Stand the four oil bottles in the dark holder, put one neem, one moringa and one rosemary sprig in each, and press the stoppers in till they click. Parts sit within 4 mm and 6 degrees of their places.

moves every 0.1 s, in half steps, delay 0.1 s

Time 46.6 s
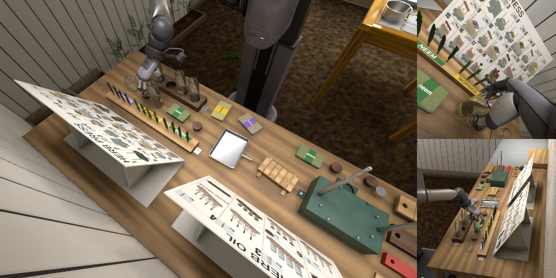C561 R450636381500600500429500430039t512513605i520565606m505565606r491534555e461576472

Rt501511498i499495499m500496498r500500498
Rt502521495i498491498m500492497
Rt502524493i499488497m500489496r500500497
Rt502525493i499486497m500487496
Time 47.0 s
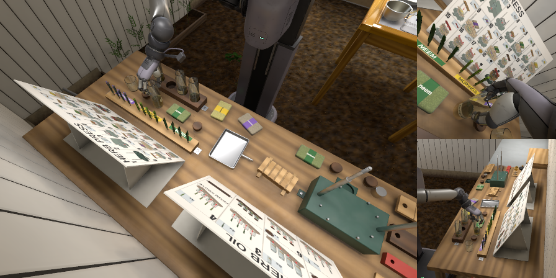C561 R450636381500600500429500430033t513517604i520563605m505562605r491534554e461576471

R503486500t502525493i499485497m500486496r500500498
R504466502t502526492r500500498
R509442511500498500500r500500498
R518422526500494500500t503527491r500500498
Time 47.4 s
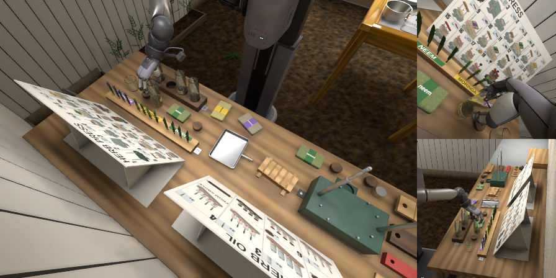C561 R450633381500600500429500430032t512517604i521562605m505561605r491534551e461575473

R531418549500484500500t503528491i497486496r500501498
R544432569500472500500r500501498
R551458582500464500500
R553484580501464502500
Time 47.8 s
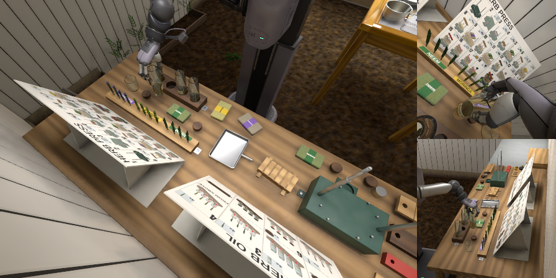C561 R455621389500600500436500423032t512517604i520562605m505562605r491535548e462575485

R545508567501470502500r500501499
R531528547
R519532528
R510524513
